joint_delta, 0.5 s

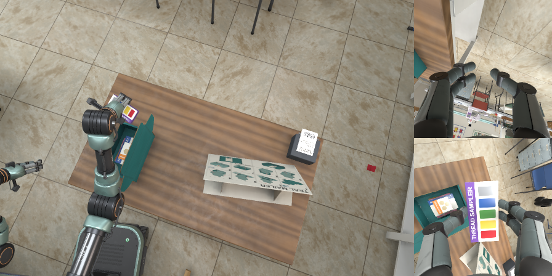R joints 69 6 71 12 -111 28, 721 -263 394, 49 10 -87, 79 -46 39, 49, tips 0 -33 146, 12 33 147, -12 33 147. L joints 5 -4 121 7 -97 -83, 515 186 101, 47 -17 -86, -3 98 -21, 25, tips 0 22 145, 12 -21 146, -12 -20 146. Torso joints 710. Base. Camera 413 -617 1327, 24 3 -97, 11 -99 -1

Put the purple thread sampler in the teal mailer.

R359397557369500793485t500513497i500490498m500490498 Lt500500500i500500500m500500500 B500500500
